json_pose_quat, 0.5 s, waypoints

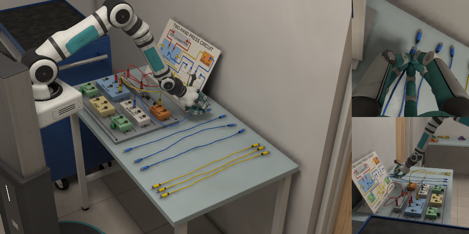R 727 -221 65, 64 -30 -71, -60 -77 -22, 6, tips 0 -11 146, 9 -3 146, 7 9 146, -6 10 146, -11 -5 146. Base. Camera -770 -1561 1346, 58 59 -55, 71 -70 0
{"arm": {"position": [0.727, -0.221, 0.065], "rotation": [0.023, 0.860, -0.338, 0.380], "gripper": 0.006, "thumb": [0.000, -0.011, 0.146], "index": [0.009, -0.003, 0.146], "middle": [0.007, 0.009, 0.146], "ring": [-0.006, 0.010, 0.146], "little": [-0.011, -0.005, 0.146]}, "base": [0.000, 0.000, 0.000]}

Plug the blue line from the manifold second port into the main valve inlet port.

{"arm": {"position": [0.726, -0.217, 0.084], "rotation": [0.024, 0.859, -0.337, 0.384], "gripper": 0.000, "thumb": [0.000, -0.007, 0.143], "index": [0.004, -0.001, 0.142], "middle": [0.002, 0.004, 0.142], "ring": [-0.002, 0.003, 0.142], "little": [-0.004, -0.001, 0.142]}}
